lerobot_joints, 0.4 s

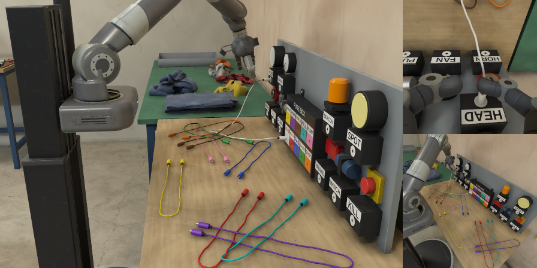R joints -27 48 31 71 -56 64 -41, 622 492 240, 29 9 -95, 1 100 9, 16, tips 0 -21 158, 30 124 157, 0 19 160, -30 125 157. Torso joints 797. Base. Camera 294 -1254 573, 6 95 -32, 100 -7 -1
{"j1.pos": -26.5, "j2.pos": 47.6, "j3.pos": 30.8, "j4.pos": 71.0, "j5.pos": -55.9, "j6.pos": 64.4, "j7.pos": -41.1, "grip.pos": 11, "thumb_x.pos": 0.0, "thumb_y.pos": -21.1, "thumb_z.pos": 158.0, "index_x.pos": 30.3, "index_y.pos": 124.3, "index_z.pos": 157.1, "middle_x.pos": 0.0, "middle_y.pos": 18.6, "middle_z.pos": 160.0, "ring_x.pos": -30.3, "ring_y.pos": 124.6, "ring_z.pos": 157.1, "t1.pos": 797.1, "forward.pos": 0.0, "left.pos": 0.0, "turn_left.pos": 0.0}

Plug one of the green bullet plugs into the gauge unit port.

{"j1.pos": -27.2, "j2.pos": 38.0, "j3.pos": 27.1, "j4.pos": 90.6, "j5.pos": -54.3, "j6.pos": 58.3, "j7.pos": -15.8, "grip.pos": 11, "thumb_x.pos": 0.0, "thumb_y.pos": -21.1, "thumb_z.pos": 158.2, "index_x.pos": 30.3, "index_y.pos": 124.6, "index_z.pos": 156.8, "middle_x.pos": 0.0, "middle_y.pos": 18.5, "middle_z.pos": 160.4, "ring_x.pos": -30.3, "ring_y.pos": 124.7, "ring_z.pos": 157.0, "t1.pos": 797.0, "forward.pos": 0.1, "left.pos": 0.0, "turn_left.pos": 0.0}
